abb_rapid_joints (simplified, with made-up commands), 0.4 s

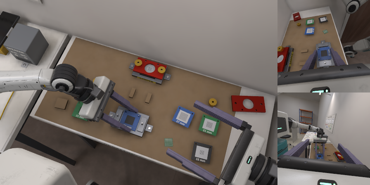R joints 34 12 12 107 101 -100 144, 434 -95 228, 3 100 -7, 100 -3 -1, 128. L joints 73 58 -76 118 -82 55 -26, 429 77 32, 12 -66 -74, -98 -18 0, 57. Torso joints 286. Camera 252 -98 844, 31 22 -92, 51 -86 -4
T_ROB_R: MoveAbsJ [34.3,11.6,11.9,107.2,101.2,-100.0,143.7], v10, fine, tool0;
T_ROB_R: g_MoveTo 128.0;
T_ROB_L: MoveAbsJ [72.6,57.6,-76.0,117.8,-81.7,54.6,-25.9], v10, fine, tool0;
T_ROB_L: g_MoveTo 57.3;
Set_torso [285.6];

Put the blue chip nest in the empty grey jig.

T_ROB_L: MoveAbsJ [72.5,57.6,-76.0,117.7,-81.7,54.5,-25.9], v10, fine, tool0;
T_ROB_L: g_MoveTo 72.3;
